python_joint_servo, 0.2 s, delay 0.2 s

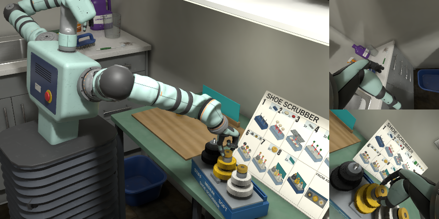R joints 78 141 -99 117 110 -32 16, 301 -583 172, 0 0 -100, 96 -28 0, 12, tips 7 22 103, 18 57 105, 5 37 56. L joints 112 120 -78 126 119 -111 103, 380 450 343, 0 0 -100, -76 -65 0, 81, tips 13 10 103, 18 -89 104, 3 -90 105. Torso joints 218. Base. Camera -543 -1285 862, 57 69 -45, 78 -63 2
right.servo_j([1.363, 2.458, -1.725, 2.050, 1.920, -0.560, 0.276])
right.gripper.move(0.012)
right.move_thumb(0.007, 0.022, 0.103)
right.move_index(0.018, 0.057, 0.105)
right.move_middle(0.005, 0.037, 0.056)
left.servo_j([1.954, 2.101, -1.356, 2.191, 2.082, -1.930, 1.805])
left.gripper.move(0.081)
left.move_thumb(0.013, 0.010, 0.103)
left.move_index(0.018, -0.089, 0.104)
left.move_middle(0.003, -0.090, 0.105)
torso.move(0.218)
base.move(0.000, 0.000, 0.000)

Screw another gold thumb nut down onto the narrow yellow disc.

right.servo_j([1.202, 2.445, -1.600, 2.137, 1.520, -0.590, 0.979])
right.gripper.move(0.000)
right.move_thumb(0.022, 0.047, 0.094)
right.move_index(0.017, 0.031, 0.095)
right.move_middle(0.005, 0.038, 0.052)
left.servo_j([1.952, 2.101, -1.359, 2.191, 2.078, -1.925, 1.803])
